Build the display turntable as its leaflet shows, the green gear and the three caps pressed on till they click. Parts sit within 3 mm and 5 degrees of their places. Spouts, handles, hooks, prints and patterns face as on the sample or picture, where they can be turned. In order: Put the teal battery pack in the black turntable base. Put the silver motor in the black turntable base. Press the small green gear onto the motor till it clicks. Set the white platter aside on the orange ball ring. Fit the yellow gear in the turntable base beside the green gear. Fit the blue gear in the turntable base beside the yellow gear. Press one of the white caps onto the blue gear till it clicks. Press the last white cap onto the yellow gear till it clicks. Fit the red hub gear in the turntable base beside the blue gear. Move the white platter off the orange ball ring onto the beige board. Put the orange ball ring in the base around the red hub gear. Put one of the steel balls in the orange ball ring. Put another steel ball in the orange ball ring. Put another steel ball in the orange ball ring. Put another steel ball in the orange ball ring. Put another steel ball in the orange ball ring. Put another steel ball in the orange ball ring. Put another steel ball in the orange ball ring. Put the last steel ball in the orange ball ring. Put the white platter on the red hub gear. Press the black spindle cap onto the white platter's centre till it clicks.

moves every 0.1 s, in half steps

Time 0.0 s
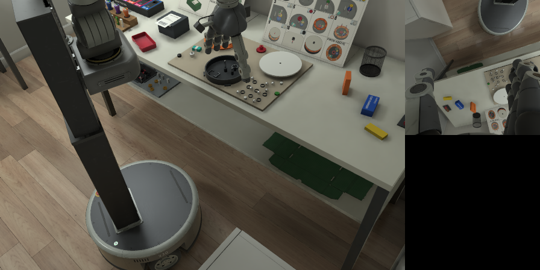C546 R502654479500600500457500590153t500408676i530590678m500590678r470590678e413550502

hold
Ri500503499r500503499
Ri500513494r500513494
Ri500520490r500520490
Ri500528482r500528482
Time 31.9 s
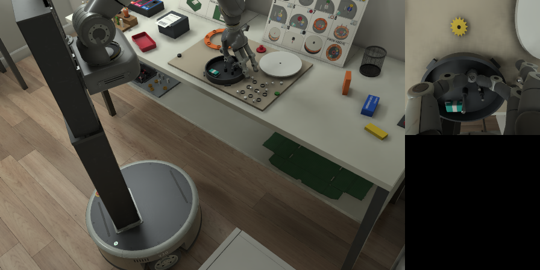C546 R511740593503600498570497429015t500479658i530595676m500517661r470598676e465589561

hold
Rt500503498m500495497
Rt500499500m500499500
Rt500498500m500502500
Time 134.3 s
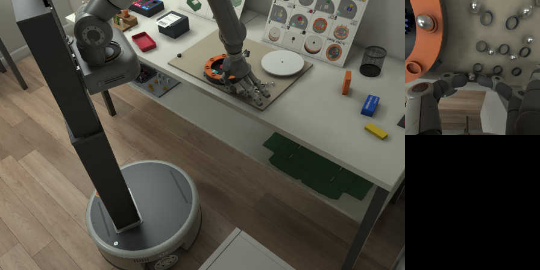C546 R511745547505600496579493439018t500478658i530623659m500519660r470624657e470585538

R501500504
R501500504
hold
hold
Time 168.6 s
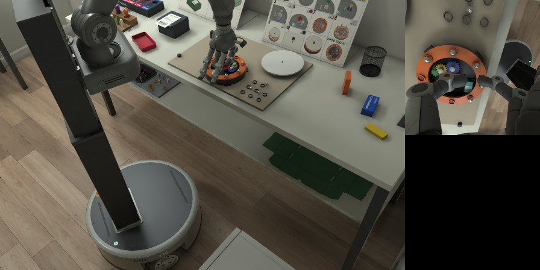C546 R501727569498600498439497421018t500478658i530625657m500520660r470625656e449574563

R579502438497502500500e546524470
R578504440496500501500
R579512441
R579524441499502501500
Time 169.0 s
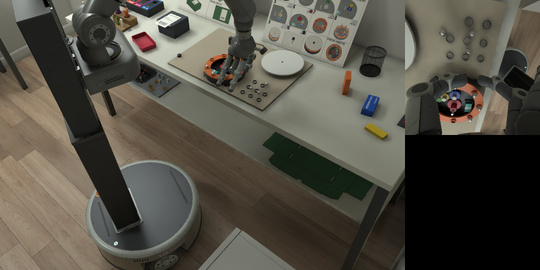C546 R519729556496600496438494422018t500478658i530625657m500519660r470625656e460580557

R574536444
R562542452497500500500
R545536466
R529524478
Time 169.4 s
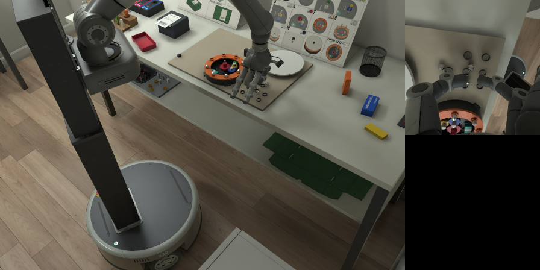C546 R531737546495600494438493422018t500478658i530625657m500519660r470625656e470592553

R514514489
R506506494
hold
R499498501
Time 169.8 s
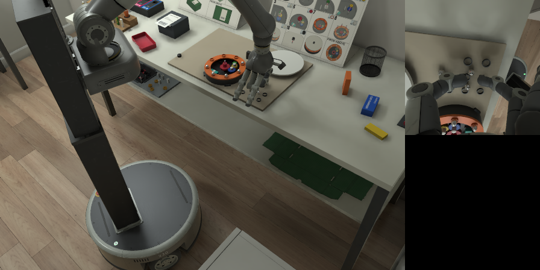C546 R532739545496600494438493422018t500478658i530625657m500519660r470625656e472594552

hold
hold
R500510500500504500500
R500520500500508500500
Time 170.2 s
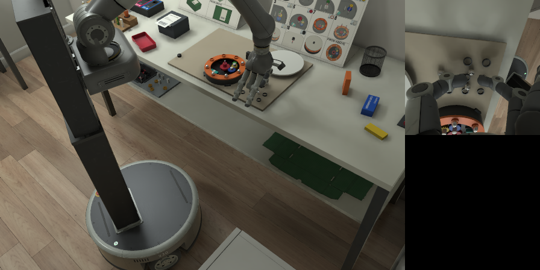C546 R532739545496600494437493423018t500478658i530625657m500519660r470625656e472594552

R500524500
R500522500
R500516500
R500510500
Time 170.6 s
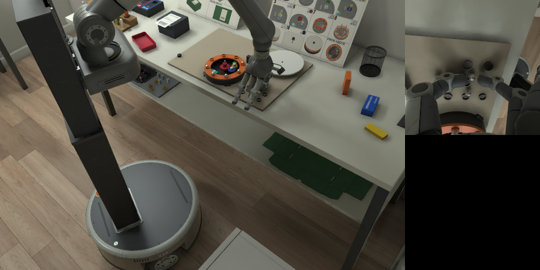C546 R532744545496600494435493424018t500478658i530625657m500519660r470625656e474598553

hold
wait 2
Rt500505500m500495500
hold
Rm500495500
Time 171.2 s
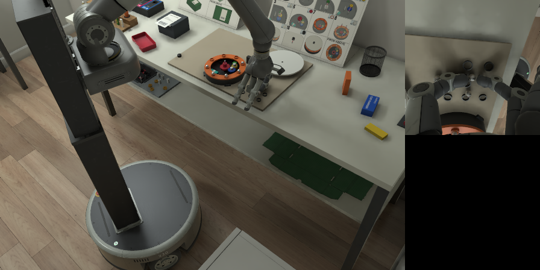C546 R532745545496600495435493424013t500481658i530625657m500516660r470625656e474598553

Rt500504500m500495500
Rt500503500m500495500
Rt500499500m500498499r500499501
Rt500501498i500496503m500495496r500496503
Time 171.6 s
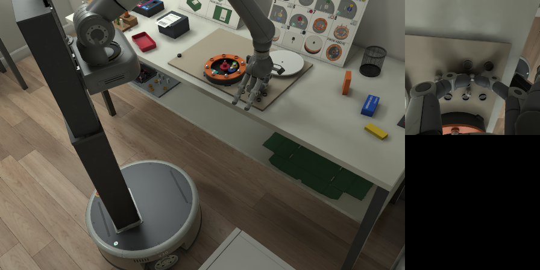C546 R532744545496600495435493424008t500483658i530625657m500514661r470625657e474598553

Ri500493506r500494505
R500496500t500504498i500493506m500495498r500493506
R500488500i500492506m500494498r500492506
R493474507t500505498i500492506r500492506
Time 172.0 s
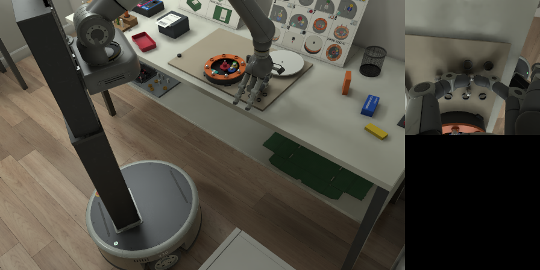C546 R532743545496600495435493424008t500482658i530617663m500513660r470618663e474597553

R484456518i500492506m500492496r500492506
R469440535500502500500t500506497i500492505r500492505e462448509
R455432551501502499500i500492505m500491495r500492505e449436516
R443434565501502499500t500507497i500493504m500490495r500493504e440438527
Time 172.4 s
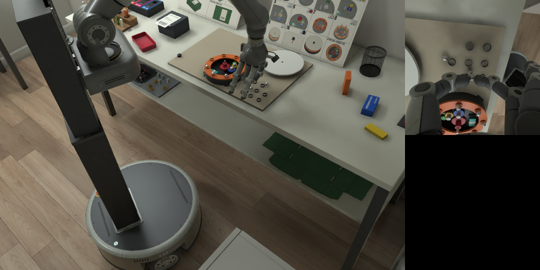C546 R526731552497600495434494425008t500482658i530607670m500513660r470608670e465586555

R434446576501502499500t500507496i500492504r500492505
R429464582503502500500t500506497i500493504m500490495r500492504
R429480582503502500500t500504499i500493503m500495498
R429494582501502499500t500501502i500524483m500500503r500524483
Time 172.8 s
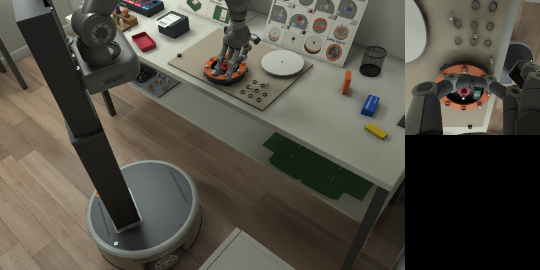C546 R511723570498600497433497426000t500487656i530599674m500506657r470599675e452576562

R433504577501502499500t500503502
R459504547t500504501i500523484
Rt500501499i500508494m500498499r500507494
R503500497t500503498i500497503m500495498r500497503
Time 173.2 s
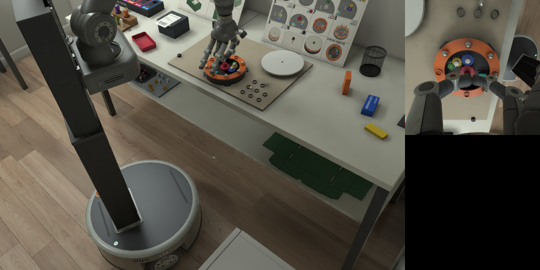C546 R501723581499600498432498426000t500488659i530625657m500508661r470624657e445574568

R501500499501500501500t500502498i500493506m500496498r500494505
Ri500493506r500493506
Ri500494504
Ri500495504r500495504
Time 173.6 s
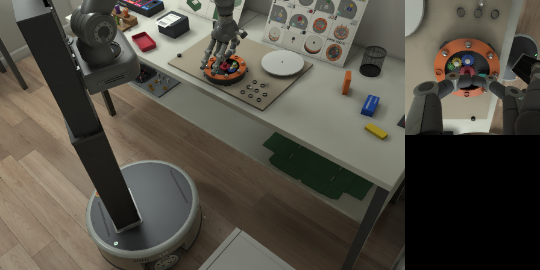C546 R501723581498600498432498426000t500488658i530617663m500507660r470618663e446574567

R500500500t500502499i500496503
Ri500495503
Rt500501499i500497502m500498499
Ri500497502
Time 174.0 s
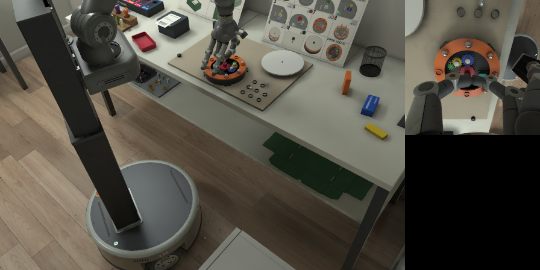C546 R501723581498600498432498426000t500488658i530612667m500507660r470615665e446574567

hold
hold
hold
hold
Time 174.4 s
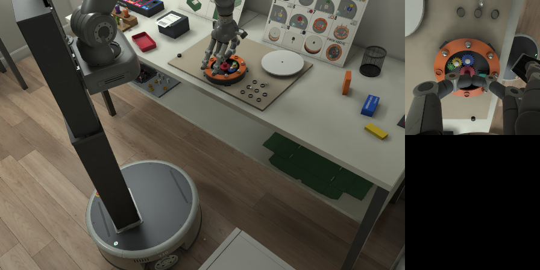C546 R501723581498600498432498426000t500487658i530610668m500507660r470614666e446574567

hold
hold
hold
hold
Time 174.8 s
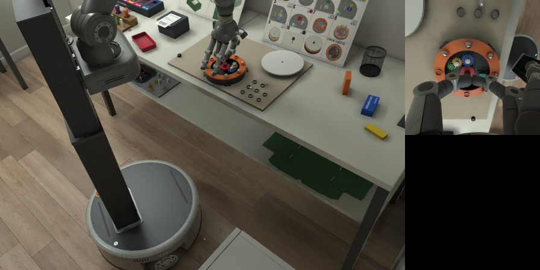C546 R501723581498600498432498426000t500487658i530610668m500507660r470614666e446574567

R507500490t500500499i500501499m500500499r500501499
R516502479t500496499i500507495m500505499r500505496
R532510461499500501500t500492500i500512490m500511500r500509493
R548522446497500503500t500491501i500513490m500512501r500509492
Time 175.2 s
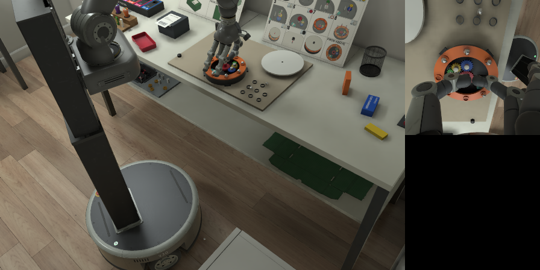C546 R505724576498600498432497426004t500484658i530616664m500511659r470618662e449576566

R564536428497500503500t500493500m500509501
R571548418497500503500
R566550424t500499500
R554544438499500501500
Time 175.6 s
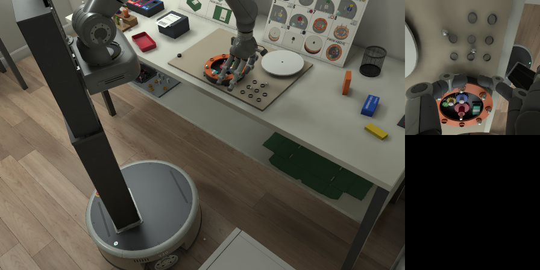C546 R520734560495600496433494426019t500478658i530625657m500520660r470624657e462586561

R536532457t500501500m500499500
R520520475
R509508489
hold
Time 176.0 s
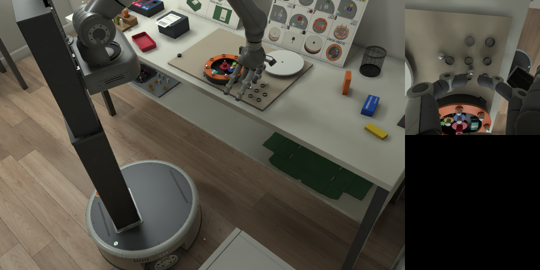C546 R525739553495600495433493426018t500479658i530625657m500519660r470624657e468592558

hold
R499508501
R500518500e510512496
R500524500e511514495
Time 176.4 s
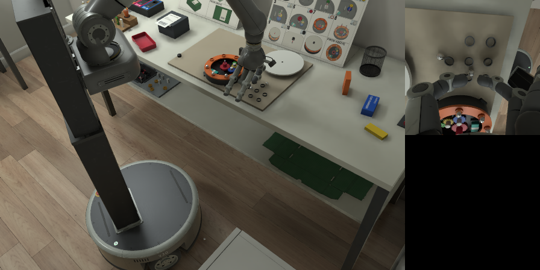C546 R525740553495600495433493426017t500479658i530625657m500519660r470624657e469593557

R500522500
R499516501
R500510500
hold
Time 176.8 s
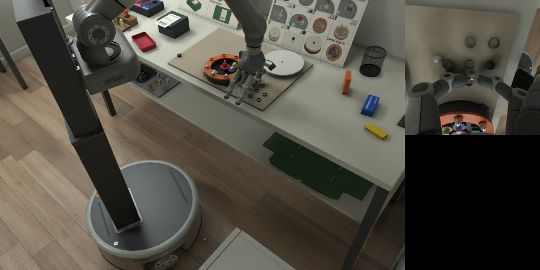C546 R525744553495600495433493426017t500479658i530625657m500519660r470624657e470595557

hold
hold
Rt500504500m500496500
Rm500495500
Rt500504500m500495500
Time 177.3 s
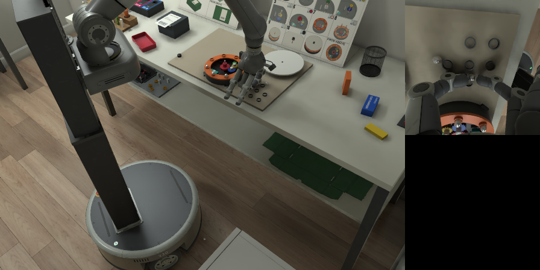C546 R525744553495600495433493426012t500481658i530625657m500516660r470624657e470595557

Rt500504500m500495500
Rm500495500
Rt500499500m500499499
Rt500501498i500498502m500496497r500497503
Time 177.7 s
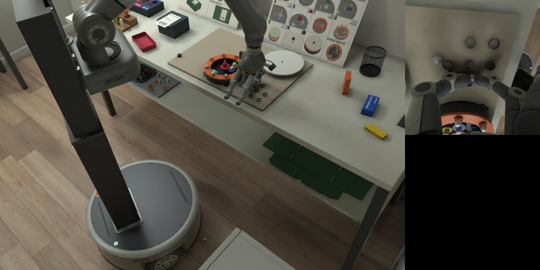C546 R525744553495600495433493426008t500483658i530625657m500514661r470624657e470595557

Rt500502498i500493506m500494496r500494505
Rt500503498m500495497r500493506
R500496500t500504498i500492507m500494497r500492506
R500494500i500492506r500492506
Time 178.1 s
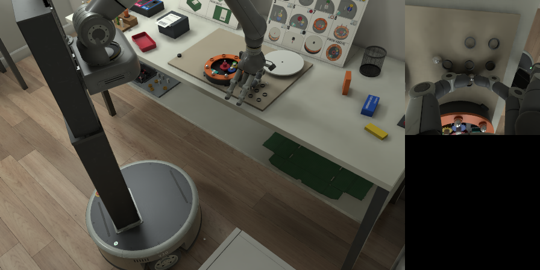C546 R525744553495600495433493426008t500482658i530619662m500513660r470619662e470595557

R500490500i500492506r500492506
R500484500i500492506m500494498r500492505
R500480500i500492505r500492505
R499478501i500495503r500492505
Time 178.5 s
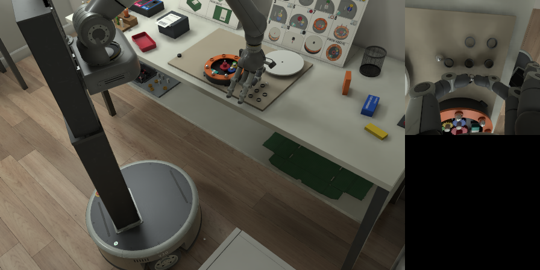C546 R525741553495600495433493426008t500482658i530609670m500513660r470608669e469593557

R500480500i500498501r500492505
R500482500i500497502r500492504
R500486500i500496502r500493504
R500488500r500494503
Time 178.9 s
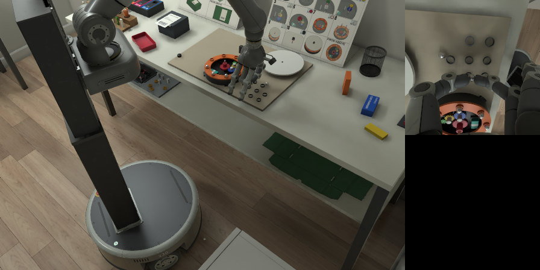C546 R525737553495600495433493426008t500482658i530605672m500513661r470600674e467590557

R500494500
Ri500497501r500497501
hold
Ri500496502
R500498500i500496502
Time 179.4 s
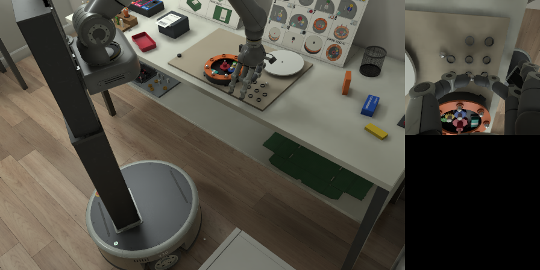C546 R525736553495600495433493426008t500482658i530599674m500513661r470594676e467590557

R500492500
R497482503
R487466512
R477452525
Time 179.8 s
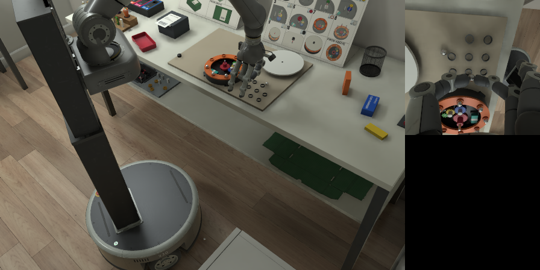C546 R524732554495600495433493426008t500482658i530596676m500513661r470594676e464587557

R462448544501500499500
R447456561501502499500
R437470573501502499500
R429486582501500499500e451470527
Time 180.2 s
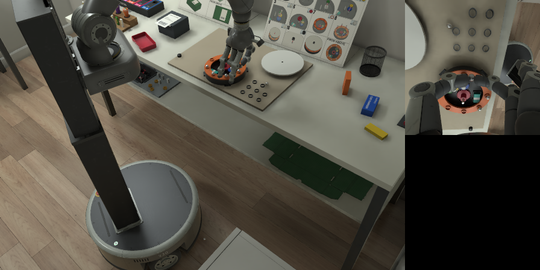C546 R513723567497600496432495427008t500482658i530596676m500513661r470594676e453577562

R426500584503500497500e455480529
R427508583
R427522583503502500500
R429534582503502500500
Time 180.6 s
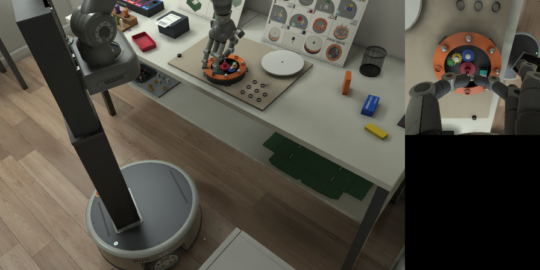C546 R499724583498600498432497427008t500482658i530596676m500513661r470594676e444575570

R437542571503502497500
R449542557
R466532540
R480522525503500500500
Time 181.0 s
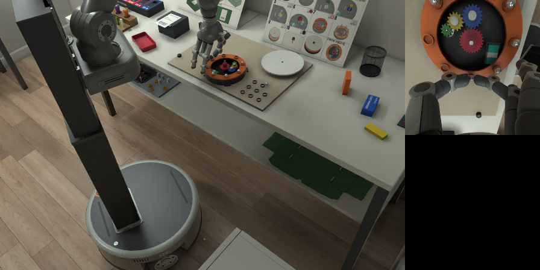C546 R486733598500600499431499428008t500482658i530596676m500513661r470594676e439579580

R491512511
R497508500
hold
hold
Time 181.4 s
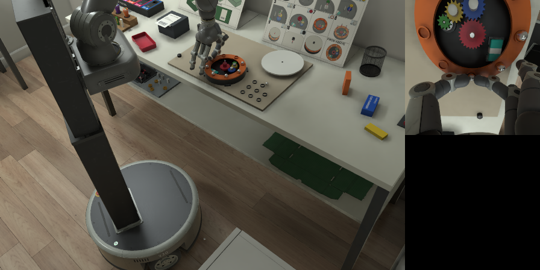C546 R484735600500600500431500428008t500482658i530596676m500513661r470594676e440580580

hold
Rt500503498i500499500m500496498
Rt500501499m500499499
Rt500499500i500501500m500501500
Rt500497500i500501500m500502500
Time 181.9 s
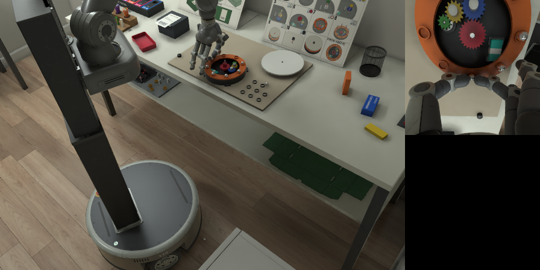C546 R484735600500600500431500428008t500482658i530595676m500513660r470594676e440580580

Rt500496500m500504500
Rt500496500i500506497m500507500r500507497
Rt500498500i500516491m500505500r500518490
Ri500517490r500523486
